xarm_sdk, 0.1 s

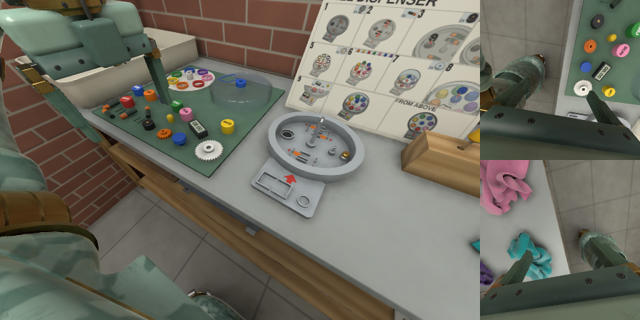R 360 -523 186, 0 0 -100, -100 0 0, 110. L 354 299 151, -1 0 -100, 100 -8 -1, 110. Base. Head 32 50. Camera 258 41 295, 54 34 -77, 53 -85 0
right.set_servo_cartesian([359.6, -522.6, 186.3, 179.9, 0.2, -89.7])
right.set_gripper_position(850)
left.set_servo_cartesian([353.8, 299.1, 150.9, -179.5, 0.1, 85.7])
left.set_gripper_position(850)
base.move(0.0, 0.0, 0.0)
head.move(31.9, 50.1)

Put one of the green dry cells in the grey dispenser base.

right.set_servo_cartesian([359.6, -523.1, 185.9, 179.9, 0.2, -89.7])
left.set_servo_cartesian([353.5, 298.5, 151.4, -179.5, 0.1, 86.7])
base.move(0.0, -0.2, 0.0)
